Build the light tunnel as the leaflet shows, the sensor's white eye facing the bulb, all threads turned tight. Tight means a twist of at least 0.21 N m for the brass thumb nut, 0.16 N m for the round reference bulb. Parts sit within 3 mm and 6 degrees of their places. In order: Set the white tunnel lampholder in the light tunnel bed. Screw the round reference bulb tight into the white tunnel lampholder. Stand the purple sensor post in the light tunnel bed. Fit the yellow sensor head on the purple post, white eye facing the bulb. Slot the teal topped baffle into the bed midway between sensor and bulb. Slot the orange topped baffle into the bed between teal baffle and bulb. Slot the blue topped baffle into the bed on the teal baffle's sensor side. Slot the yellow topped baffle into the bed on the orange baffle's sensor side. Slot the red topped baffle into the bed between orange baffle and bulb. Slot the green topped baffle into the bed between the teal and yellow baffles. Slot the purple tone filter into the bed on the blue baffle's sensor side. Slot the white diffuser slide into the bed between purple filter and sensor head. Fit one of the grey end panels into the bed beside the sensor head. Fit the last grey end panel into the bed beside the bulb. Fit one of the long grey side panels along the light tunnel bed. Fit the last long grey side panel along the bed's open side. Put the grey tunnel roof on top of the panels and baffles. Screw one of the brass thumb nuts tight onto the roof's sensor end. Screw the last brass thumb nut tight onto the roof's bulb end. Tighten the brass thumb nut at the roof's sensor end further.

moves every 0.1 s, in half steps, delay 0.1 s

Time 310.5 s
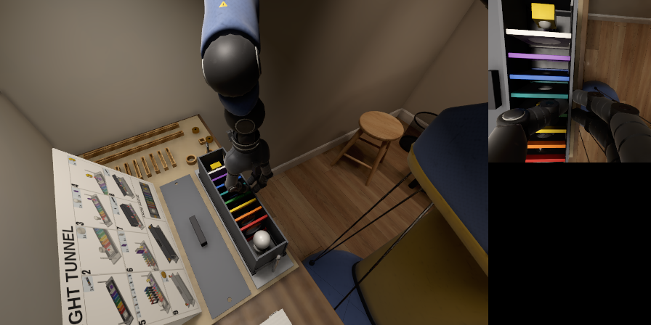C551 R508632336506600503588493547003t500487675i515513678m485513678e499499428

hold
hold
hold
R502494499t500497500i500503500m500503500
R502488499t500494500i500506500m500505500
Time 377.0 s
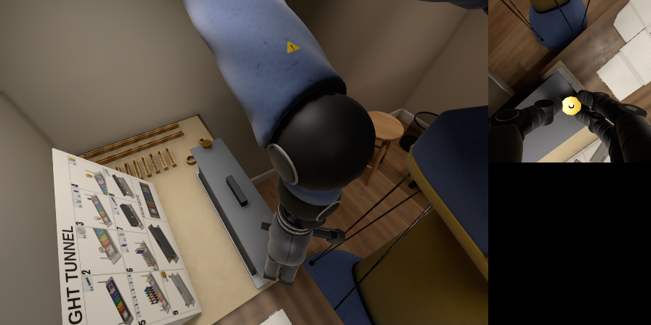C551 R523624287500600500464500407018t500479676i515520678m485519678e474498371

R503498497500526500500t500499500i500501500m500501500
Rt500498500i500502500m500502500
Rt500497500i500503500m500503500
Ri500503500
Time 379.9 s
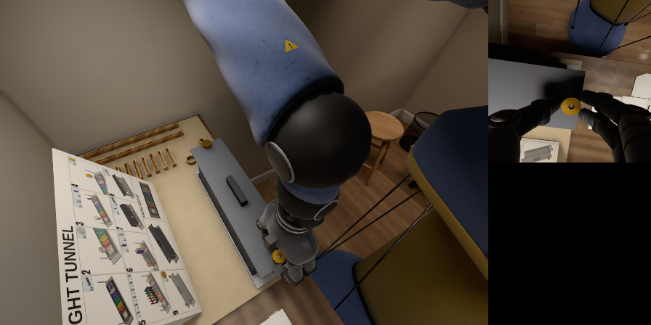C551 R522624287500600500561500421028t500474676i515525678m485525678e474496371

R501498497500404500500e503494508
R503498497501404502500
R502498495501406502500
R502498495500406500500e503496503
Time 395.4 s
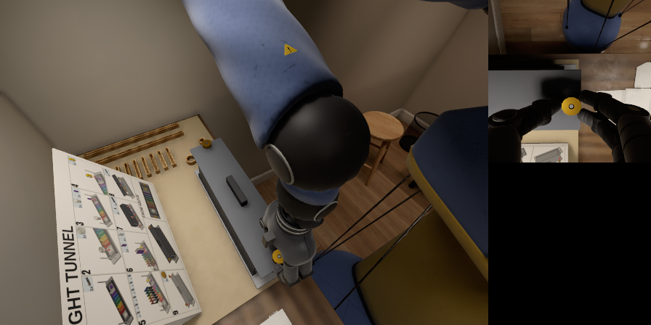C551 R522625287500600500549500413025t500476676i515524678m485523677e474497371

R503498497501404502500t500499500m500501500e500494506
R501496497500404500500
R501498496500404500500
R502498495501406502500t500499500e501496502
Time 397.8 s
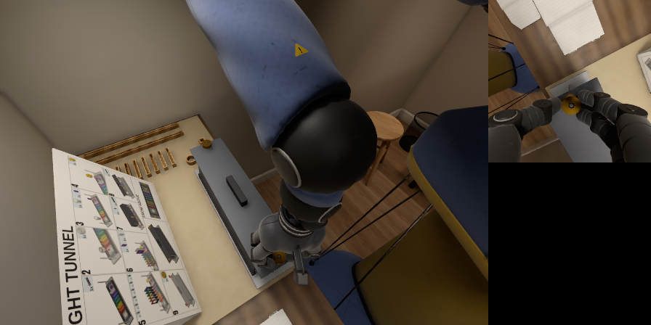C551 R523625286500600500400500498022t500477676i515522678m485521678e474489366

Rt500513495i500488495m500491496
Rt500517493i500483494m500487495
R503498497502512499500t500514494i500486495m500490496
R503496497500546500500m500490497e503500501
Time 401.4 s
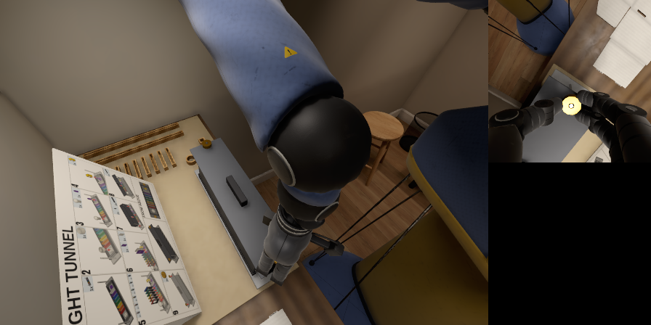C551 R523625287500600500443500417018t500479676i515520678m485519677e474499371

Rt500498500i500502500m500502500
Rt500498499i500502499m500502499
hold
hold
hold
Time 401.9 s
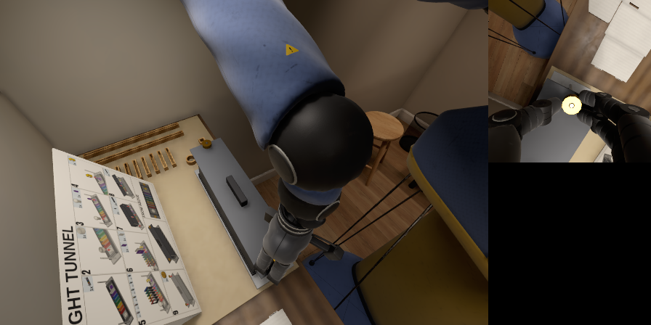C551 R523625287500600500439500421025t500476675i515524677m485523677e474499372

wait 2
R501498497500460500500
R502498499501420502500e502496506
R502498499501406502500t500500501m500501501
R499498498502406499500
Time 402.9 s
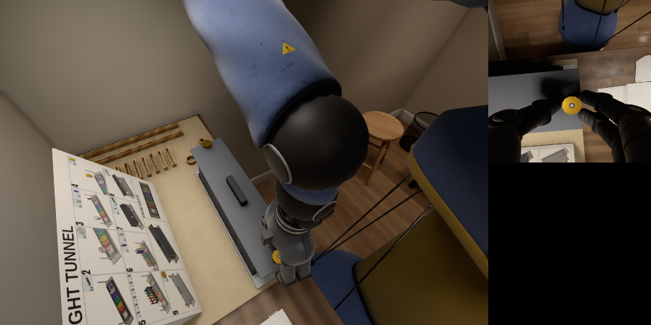C551 R522625287500600500542500409026t500475676i515524677m485524678e474497372

R501498496500406500500
R501498496502404499500e501494504
R501498497501404502500
R503498497501404502500e501494502
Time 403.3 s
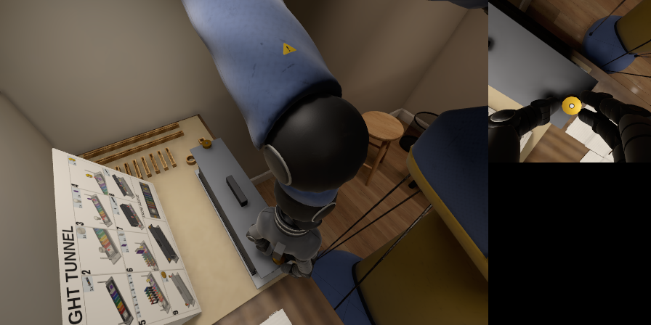C551 R522625287500600500591500458028t500474676i515524677m485524678e474496371

R503498497500406500500
R502496495500406500500e503494503
R503498497500404500500
R505498496501404502500
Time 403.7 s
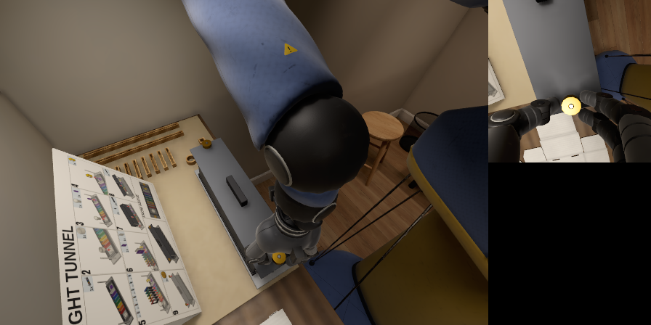C551 R522625286500600500596500527028t500474676i515524677m485524678e474495370

R503498497501406502500e501494502
R503498497503406501500
R503498497502404499500
R506498498500404500500e503496508
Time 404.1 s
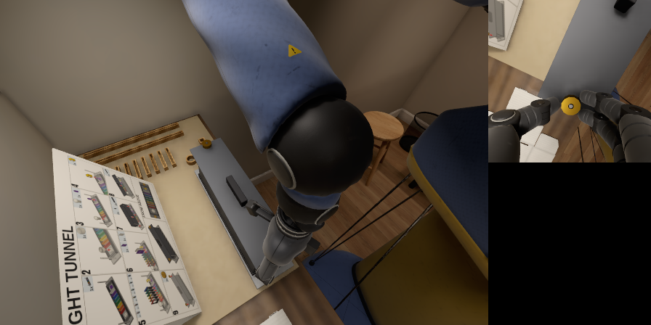C551 R522625286500600501556500583028t500474676i515524677m485524678e474493368

R506498498500406500500
R506498498500406500500
R504498499500404500500e503496508
R504498499500404500500
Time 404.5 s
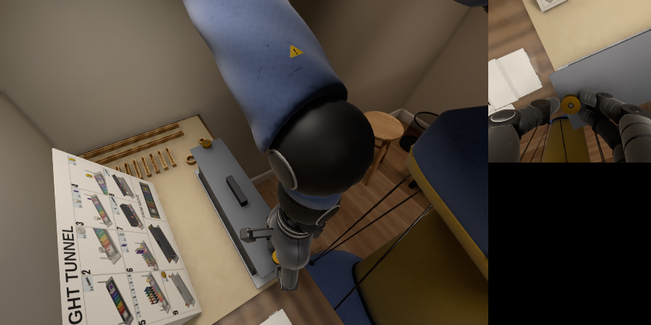C551 R523625286500600500488500599028t500474676i515524677m485524678e474492367

R506496498501406502500
R506498498501406502500e501496502
R504498499500404500500
R502498499502404499500
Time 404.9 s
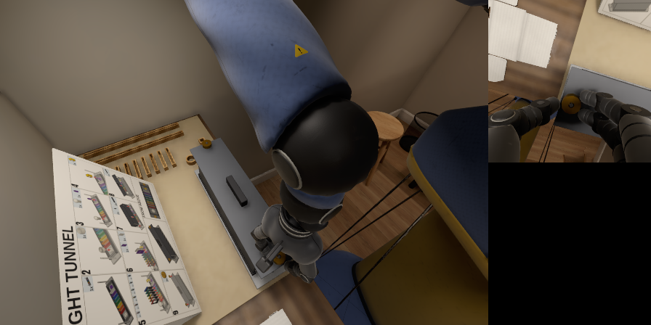C551 R523625286500600500427500568028t500474676i515524677m485524678e474491366

R503498501502404499500t500504500i500496500m500496500e502494506
R503498501500406500500
R503498501500418500500m500496500
R502498499500452500500t500504500i500501500m500496500
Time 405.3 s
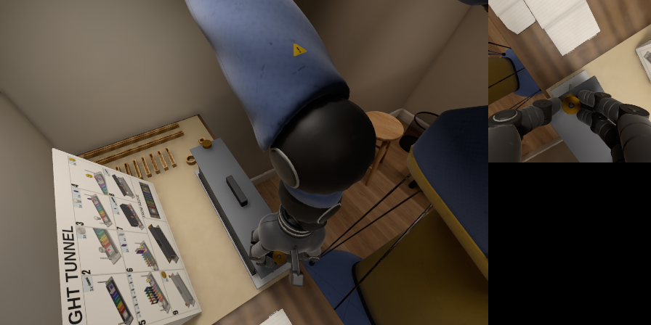C551 R523625286500600500400500505023t500477676i515522678m485522678e474489366

Rt500505498i500496499m500497499
R503498497500498500500t500513495i500489497m500491497
Rt500515494i500487496m500490496
R501496497501512502500t500515494i500487496m500489496e501496504
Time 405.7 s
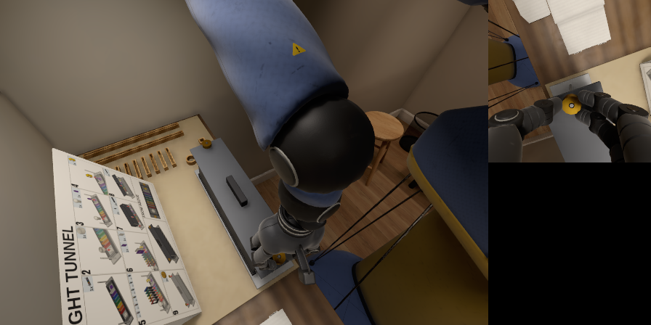C551 R523625286500600500400500491019t500479676i515521678m485520678e474490367

R503496497501548502500i500488496
R503496497500580500500t500517493i500487495m500488495e501502508
R501496497500594500500t500519492i500485495m500486495
R501496497500596500500t500521491i500483494m500484494
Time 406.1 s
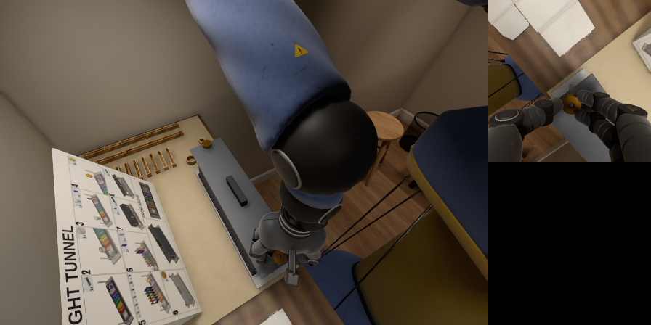C551 R523625286500600500405500531018t500479676i515520677m485519677e474490366

R501496497500596500500t500522490e500506517
R501496497498596501500
R499496498500596500500t500522491e501504515
R499496498500594500500
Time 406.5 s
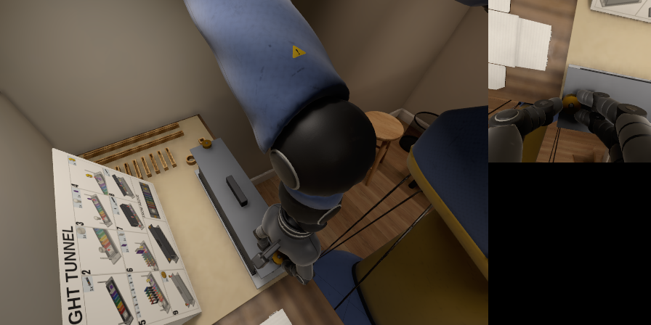C551 R523625286500600500448500586018t500479676i515520677m485518677e474491367

R499496498500594500500
R499496498500596500500t500521491i500485494m500486495e502504510
R500496500500596500500
R500496500500596500500
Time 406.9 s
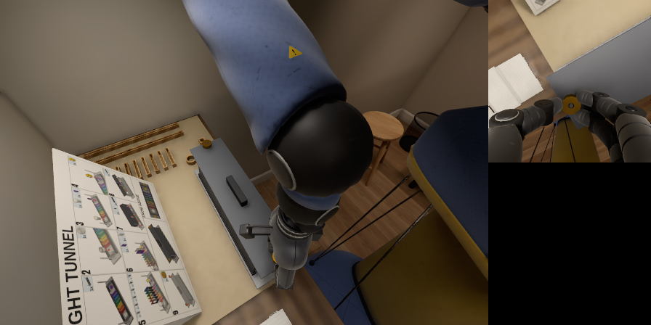C551 R522625286500600500516500599018t500479676i515519677m485518677e474492368

R500496500500596500500e502506512
R501496502500596500500t500520492i500486495m500487495
R501496502500596500500
R501496502500596500500e503504509
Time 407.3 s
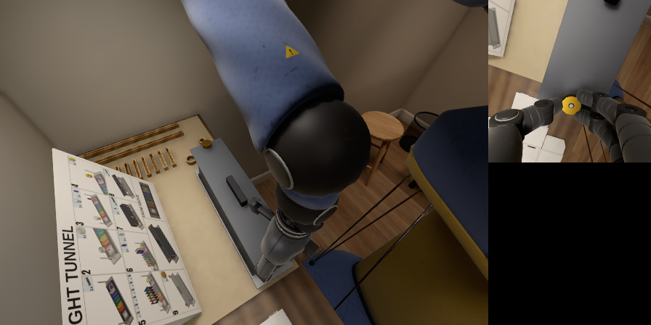C551 R522625286500600500577500564018t500479676i515519677m485518677e474494369

R501496502500596500500
R503496501500594500500t500519492
R503496503500594500500e502506512
R503496503500596500500
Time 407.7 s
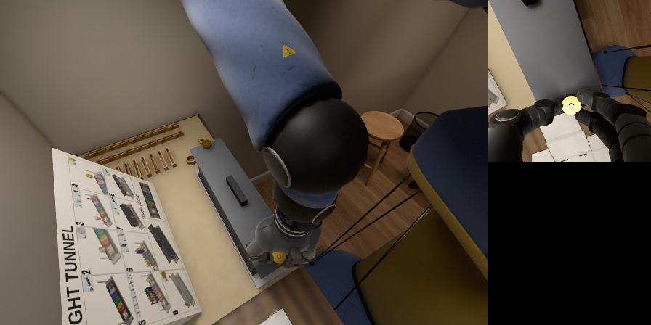C551 R522625286500600500600500499018t500479676i515520677m485519677e474495370

R504496501500584500500
R504496501500564500500
R504496501500548500500e503500508
R504496501500544500500
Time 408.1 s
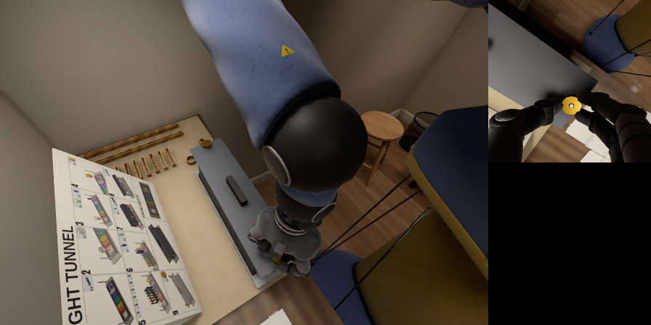C551 R522625287500600500584500446018t500479676i515520677m485519677e474497371

R504496501500542500500
R504496501500542500500
R504496501500544500500
R504496501500544500500
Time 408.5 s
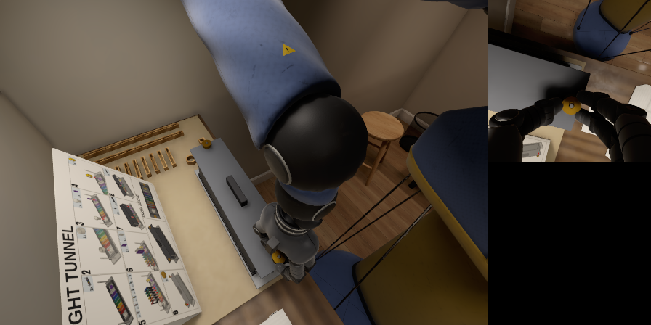C551 R522625287500600500563500422018t500479676i515520677m485519677e474497372

R504496499502542499500e501494502
R504496499502542499500
R504494499500544500500
R504494499500544500500
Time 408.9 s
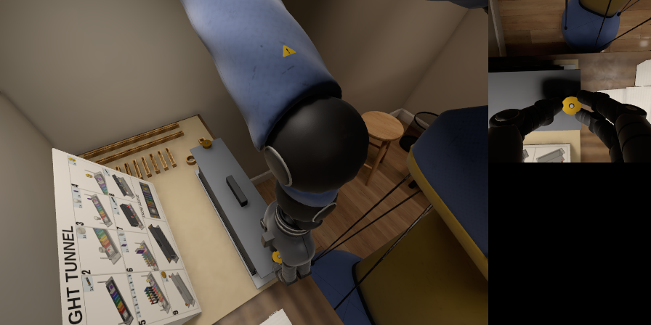C551 R522625287500600500535500406018t500479676i515520678m485519677e474497371

R504496499500544500500
R504496499501542502500
R504494499501542502500
R504496499500544500500t500517493i500487495e503500508
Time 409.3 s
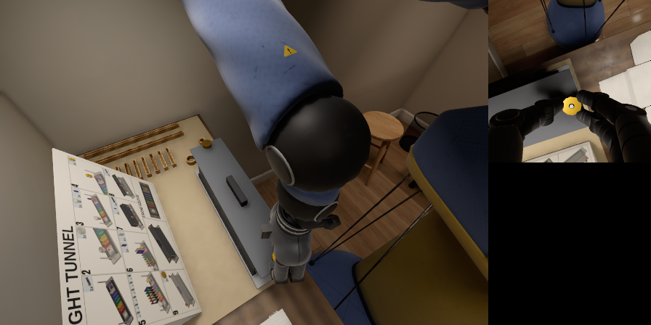C551 R523625287500600500504500400018t500480676i515519677m485520678e474498371

R502496499500538500500
R502496499500526500500
R501496497500518500500
R501496497500516500500
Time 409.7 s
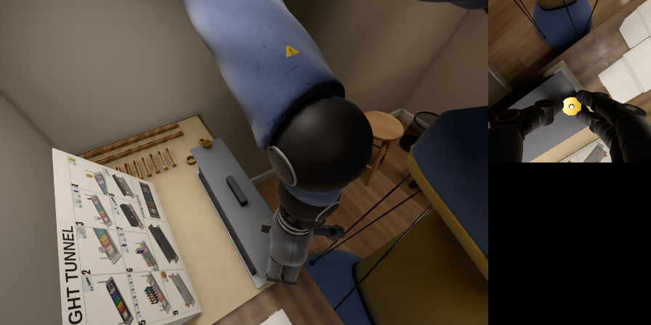C551 R523625287500600500480500402018t500480676i515519677m485521678e474498371

R502496499500516500500
R502496499500516500500
R499496498500516500500
R499496498501516502500
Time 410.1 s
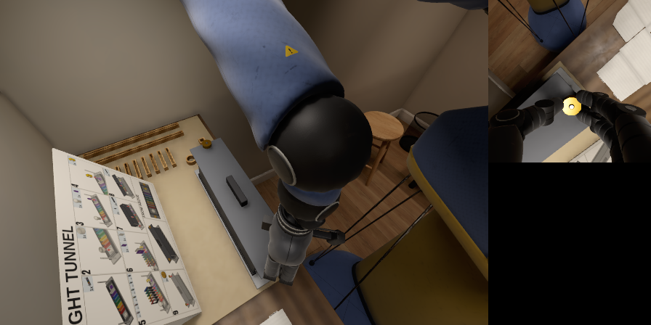C551 R523625287500600500470500405018t500480676i515519677m485521678e474499371

R502496499501514502500
R501496497500514500500
R501496497500516500500
R502496499500516500500
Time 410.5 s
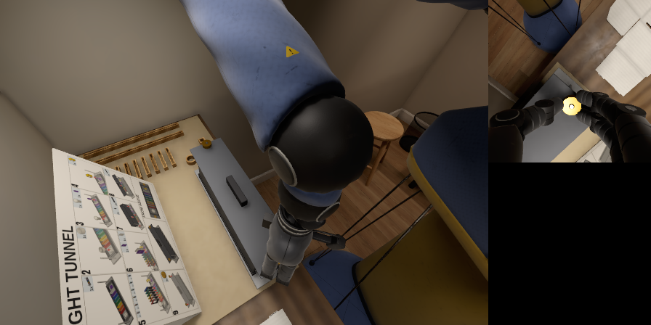C551 R523625287500600500460500408018t500479676i515519677m485521678e474499371

R502496499500516500500
R501496497500516500500e503498508
R501496497500516500500
R502498499500496500500
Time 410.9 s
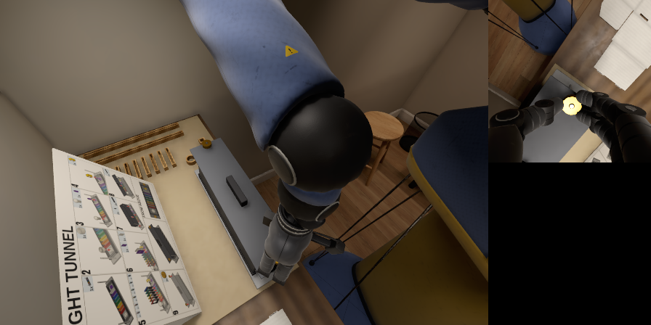C551 R523625287500600500451500413018t500479676i515519677m485520678e474499371

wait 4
Rt500511496i500492497m500490497
Rt500503499i500498499m500498499
Rt500499500i500501500m500501500
Rt500498500i500502500m500502500
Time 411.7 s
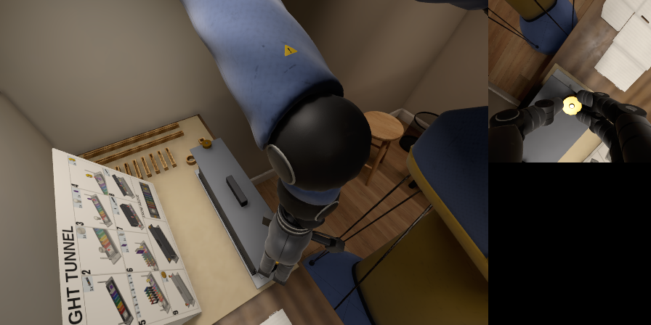C551 R523625287500600500454500411019t500479676i515520677m485521678e474499372

Rt500497500i500503500m500502500
hold
R503498497m500502500
hold
hold
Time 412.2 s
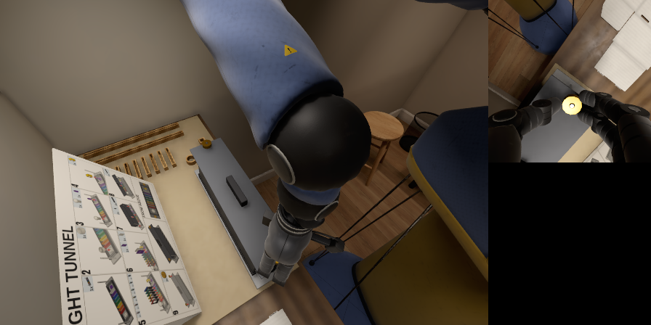C551 R523625287500600500453500412025t500476676i515523678m485524678e474499372

Rt500499500i500501500
hold
Rt500498500
Ri500501500
R502496499
R502488499
R503474501
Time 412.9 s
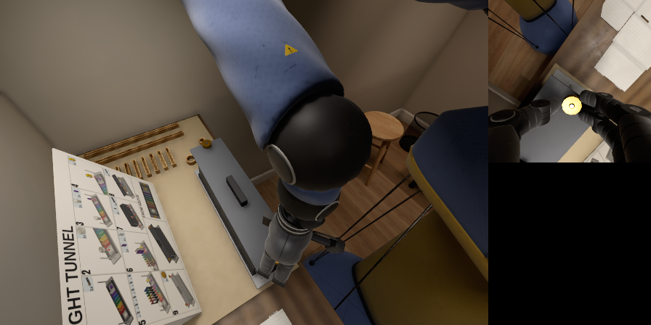C551 R523625287500600500453500412029t500474676i515525678m485525678e474499372

R498456507500494500500e513448519
R490448521500480500500e522416532
R475460549503458501500e529432573
R460476572503440501500t500499500i500501500m500501500e536468610
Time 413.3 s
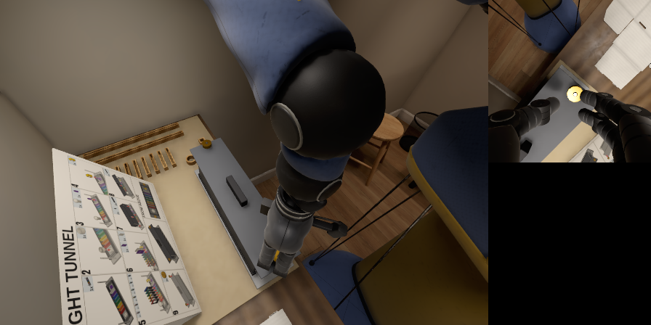C551 R521616290500600500463500407029t500474676i515525678m485525678e476488375

R454488583502432499500e542492627
R454492583502432499500e545498624
R455496580502432499500e549502616
R455496576503432501500e551500605
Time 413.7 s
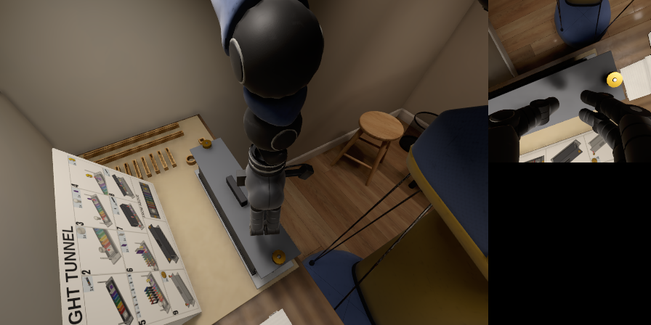C551 R511614308500600500511500401030t500473676i515526678m485526678e485484398

R455496576503432501500e555504604
R456496578501432502500e561506597
R457498580503432501500e560506593
R455498580503432501500e560508589
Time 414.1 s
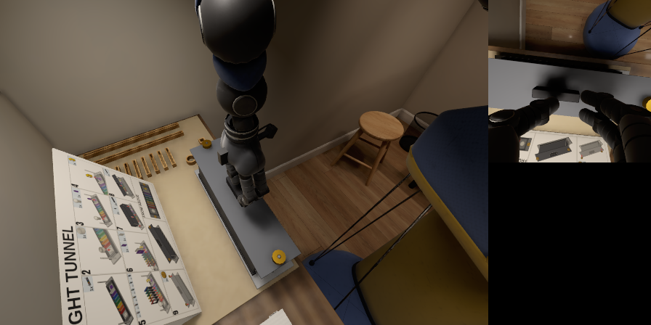C551 R501614326500600500558500418030t500473676i515526678m485526678e496484420

R455496580503430501500e562508582
R455496580503430501500e562510575
R457496580503432501500e562508571
R454496578501432502500e562510565
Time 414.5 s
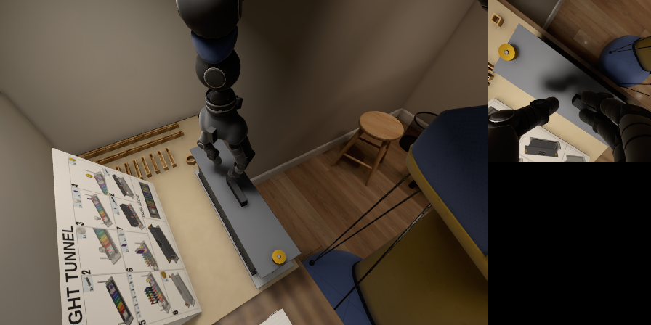C551 R491614344500600500590500457030t500473676i515526678m485526678e509485437

R456498578503432501500e555512557
R457498580503432501500e553512551
R457498575503436501500e548510544
R461498568503442501500e541510536
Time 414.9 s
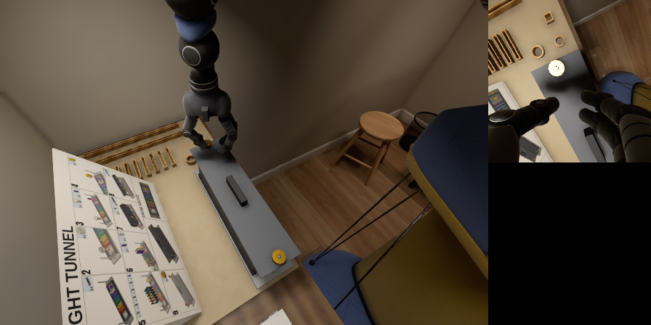C551 R481614361500600500600500506030t500473676i515526678m485526678e521487449

R470506551503452501500e529510528
R480516533501468502500
R493520515501484502500
R499510504
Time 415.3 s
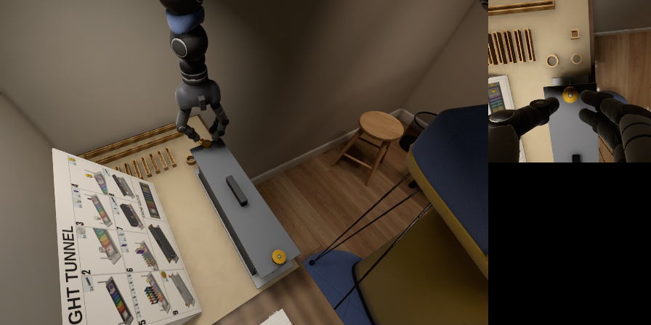C551 R475617371500600499594500535030t500473676i515526678m485526678e527489455

hold
R503496497
hold
hold
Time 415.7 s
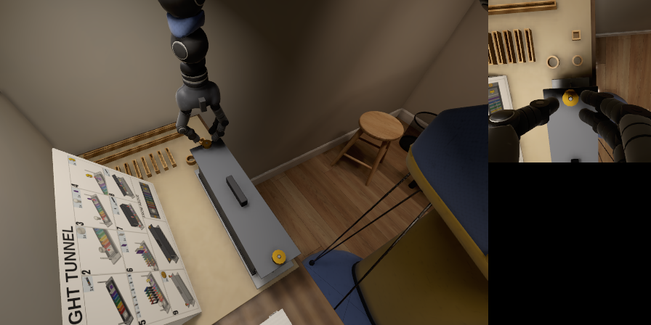C551 R475618372500600500593500536030t500473676i515526678m485526678e528490455

R501512497502500499500
R501526496
R501530496e491530499
R501526497e501540508
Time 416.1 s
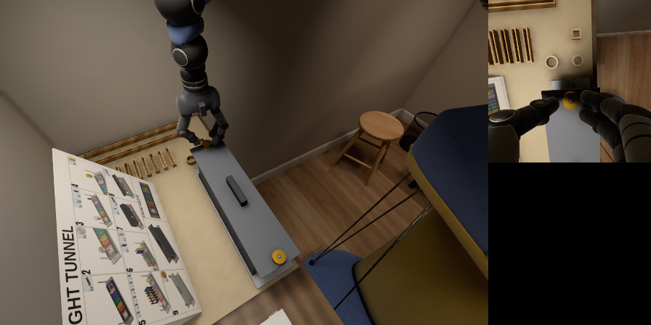C551 R475622372500600501593500536030t500473676i515526678m485526678e526491454

R504516499e503530508
hold
hold
Rt500503500i500497500m500496500
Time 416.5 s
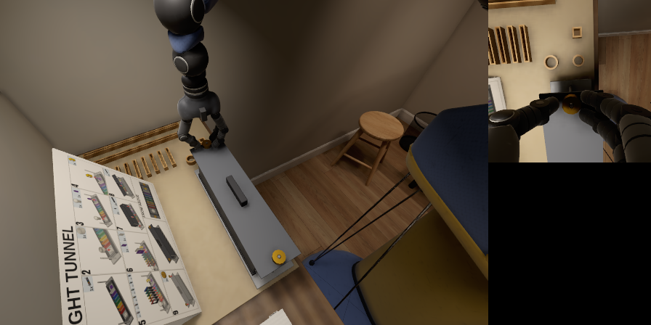C551 R475625372500600501593500536030t500473676i515526678m485526678e525496454

Rt500504500i500496500m500495500
Ri500496500m500495500
Rt500504500i500496500m500495500
Rt500504501i500499501m500499500
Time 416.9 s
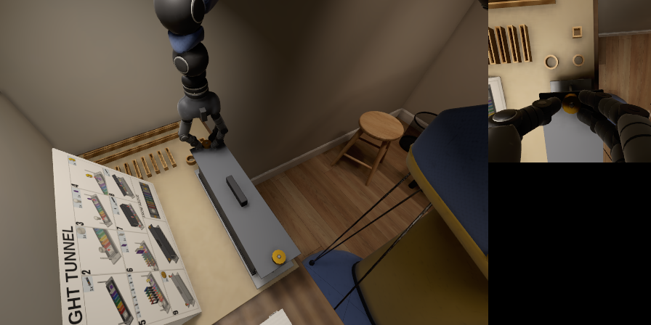C551 R475625371500600501593500536023t500476676i515523678m485522678e525496454

Rt500499500i500499500m500499499
Rt500507497i500494497m500493497
Rt500515493i500487495m500486495
Rt500520491i500483493m500482493
Rt500514495i500488496m500487496
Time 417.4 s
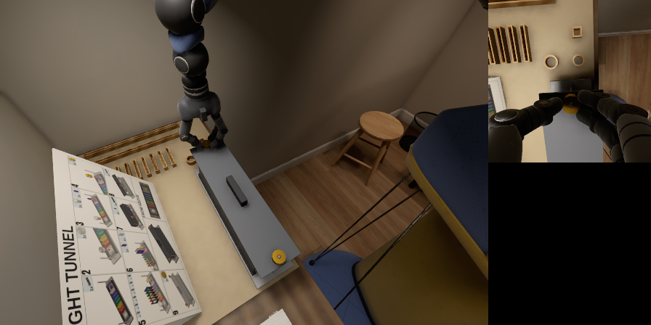C551 R475625372500600501593500536019t500479675i515521677m485520678e525496454

Rt500513495
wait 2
R501496497500518500500t500514494i500488496m500487495
R502496499500538500500m500486495
R502496499500546500500t500516494i500487496m500485495
R502496499500546500500t500515494m500486495
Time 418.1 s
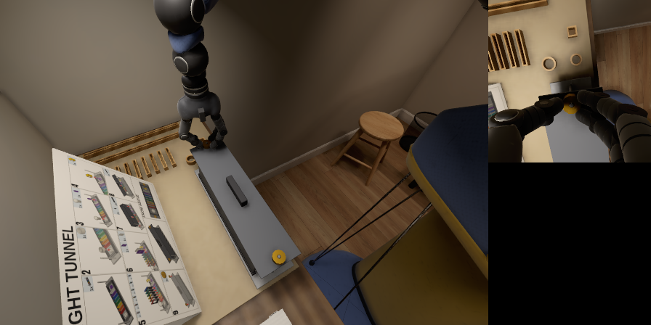C551 R475625372500600501597500523018t500480675i515520677m485520678e525496455

R502496499500546500500i500488496e503504503
R502496499500546500500i500487495m500485495
R502496499501544502500t500518493i500486495m500484494
R502496499501546502500t500520492i500484494m500482493
